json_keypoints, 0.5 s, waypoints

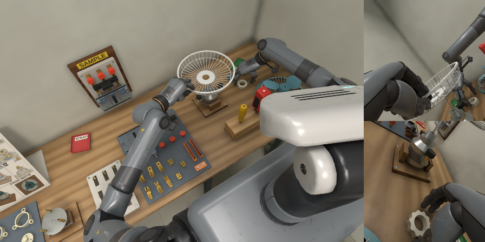R 570 -423 28, 0 0 -100, 53 85 0, 64, tips 17 7 123, 27 86 125, 6 88 125, -13 40 66. L 538 -103 227, 24 -64 -73, -25 69 -68, 0, tips 16 -43 122, 24 -54 124, 6 -52 125, -13 -40 61. Base. Camera 58 140 928, 47 -18 -87, -50 -86 -9
{"right": {"points": [570.9, -423.5, 148.3, 548.2, -458.8, 28.3, 592.7, -387.5, 28.3], "thumb": [16.9, 6.9, 123.2], "index": [27.2, 86.4, 124.7], "middle": [5.6, 88.4, 124.5], "ring": [-13.1, 40.4, 66.4]}, "left": {"points": [509.2, -26.7, 315.0, 535.3, -96.6, 220.5, 540.3, -110.3, 234.1], "thumb": [16.0, -43.2, 122.3], "index": [24.1, -54.2, 124.2], "middle": [5.6, -52.2, 124.9], "ring": [-13.3, -40.4, 60.6]}, "base": [0.0, 0.0, 0.000]}

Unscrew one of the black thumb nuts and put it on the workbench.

{"right": {"points": [572.2, -400.9, 208.3, 545.8, -433.4, 88.4, 597.9, -368.3, 88.3], "thumb": [16.8, 7.0, 123.1], "index": [27.1, 86.4, 124.7], "middle": [5.6, 86.6, 124.6], "ring": [-13.1, 40.4, 66.5]}, "left": {"points": [486.4, 91.6, 325.1, 511.5, 21.7, 230.3, 516.6, 7.5, 244.3], "thumb": [27.2, -90.9, 85.6], "index": [22.2, -26.8, 107.7], "middle": [5.6, -23.8, 104.2], "ring": [-13.3, -41.5, 57.1]}, "base": [0.2, 0.0, 0.000]}
